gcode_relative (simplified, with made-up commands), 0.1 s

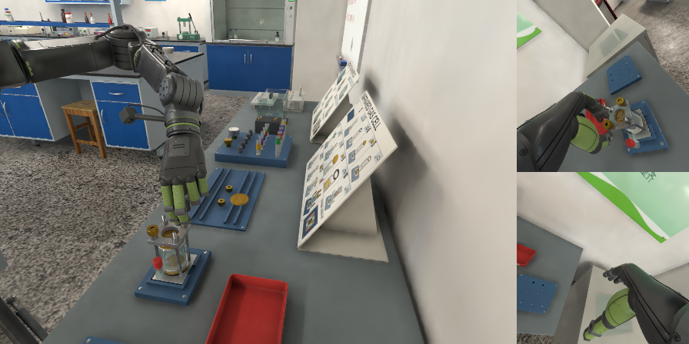R 501 -147 423, 0 0 -100, 100 0 0, 96, tips 15 -12 123, 21 106 124, 4 106 125, -13 107 122, -28 104 102. L 473 286 140, 13 -2 -99, -48 87 -8, 25, tips 15 -27 124, 23 -67 126, 6 -67 125, -10 -40 66, -21 -39 60. Base. Camera 787 -55 467, -38 79 -48, 90 44 1

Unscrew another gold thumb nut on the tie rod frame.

T2 G91 G1 X0.5 Y-0.1 Z0.0 A0.0 B-0.2 C-9.4 S25.4
